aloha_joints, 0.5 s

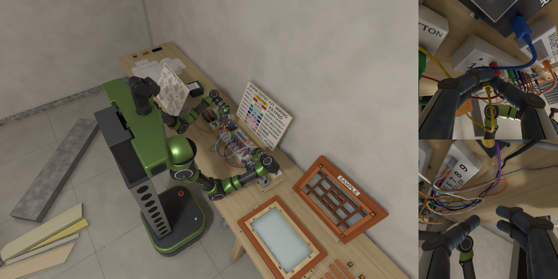R joints 20 20 106 75 -109 158, 505 -201 163, -26 57 -78, -62 -72 -32, 23, tips 0 -20 146, 12 19 147, -12 19 146. L joints 11 27 80 71 -96 147, 594 140 89, -30 -63 -72, 65 -69 33, 0, tips 0 8 144, 12 0 143, -12 -13 147. Torso joints 558. Base. Camera -105 -755 1360, 33 52 -79, 85 -53 0
[0.200, 0.474, 1.395, 1.241, -1.670, 2.559, 0.00, 0.000, 0.008, 0.144, 0.012, 0.000, 0.143, -0.012, -0.013, 0.147, 0.348, 0.357, 1.853, 1.309, -1.903, 2.766, 0.18, 0.000, -0.020, 0.146, 0.012, 0.019, 0.147, -0.012, 0.019, 0.146, 0.558, 0.000, 0.000, 0.000]

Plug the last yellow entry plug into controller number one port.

[0.190, 0.496, 1.346, 1.206, -1.679, 2.583, 0.00, 0.000, -0.002, 0.140, 0.012, 0.000, 0.143, -0.012, 0.000, 0.142, 0.348, 0.357, 1.853, 1.309, -1.903, 2.766, 0.18, 0.000, -0.021, 0.146, 0.012, 0.019, 0.147, -0.012, 0.019, 0.146, 0.558, 0.000, 0.000, 0.000]
